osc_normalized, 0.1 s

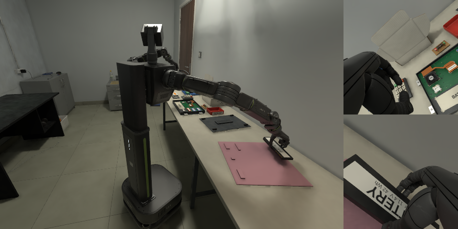R 372 -709 63, 0 0 -100, 72 -69 0, 51, tips 13 5 105, 20 69 105, 5 69 105, -8 33 50, -18 33 44. L 488 261 340, 0 1 -100, -90 43 0, 5, tips 15 -27 91, 15 -52 92, 5 -36 62, -8 -33 55, -17 -33 50. Base. Camera -553 -844 572, 62 67 -41, 74 -67 1

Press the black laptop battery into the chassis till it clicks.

[0.002, -0.002, 0.004, 0.000, 0.000, 0.000, 0.10, -0.006, -0.001, 0.000, 0.000, 0.000, 0.000, 0.000, 0.000, 0.000, 0.001, 0.005, -0.010, -0.002, 0.007, -0.004, 0.000, 0.000, 0.000, 0.000, 0.000, 0.000, 0.88, 0.000, 0.000, 0.000, 0.000, 0.000, 0.000, 0.000, 0.000, 0.000, 0.000, 0.000, 0.000, 0.000, 0.000, 0.000, 0.000, 0.000, 0.000]
